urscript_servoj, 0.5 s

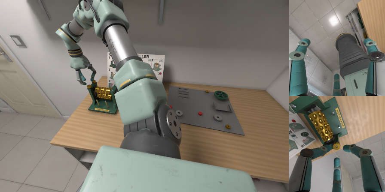R joints -38 136 -6 72 -52 73 106, 472 -568 204, 0 1 -100, 82 58 1, 38, tips 0 -27 146, 23 14 146, -23 13 146. L joints 129 10 -94 75 -99 129 -68, 454 11 432, 0 0 -100, 0 -100 0, 142, tips 0 82 147, 71 -41 147, -71 -41 147. Torso joints 399. Base. Head -80 42. Camera 43 -85 580, 13 -73 -67, -98 -18 1
servoj([-0.6639, 2.3795, -0.1025, 1.2636, -0.9152, 1.2750, 1.8460]) # right
rq_move(187) # right
set_thumb([0.000, -0.027, 0.146]) # right
set_index([0.023, 0.014, 0.146]) # right
set_middle([-0.023, 0.013, 0.146]) # right
servoj([2.2567, 0.1784, -1.6350, 1.3128, -1.7334, 2.2461, -1.1905]) # left
rq_move(0) # left
set_thumb([0.000, 0.082, 0.147]) # left
set_index([0.071, -0.041, 0.147]) # left
set_middle([-0.071, -0.041, 0.147]) # left
set_torso([0.399])
set_base([0.000, 0.000, 0.0000])
set_head([-1.3936, 0.7340])

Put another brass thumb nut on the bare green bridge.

servoj([-0.6470, 2.3757, -0.1109, 1.2793, -0.9187, 1.2682, 1.8513]) # right
rq_move(188) # right
set_thumb([0.000, -0.026, 0.147]) # right
set_middle([-0.023, 0.014, 0.147]) # right
servoj([2.2616, 0.1832, -1.6266, 1.3297, -1.7312, 2.2455, -1.1751]) # left
set_base([-0.078, -0.003, -0.0015])
set_head([-1.3922, 0.7340])
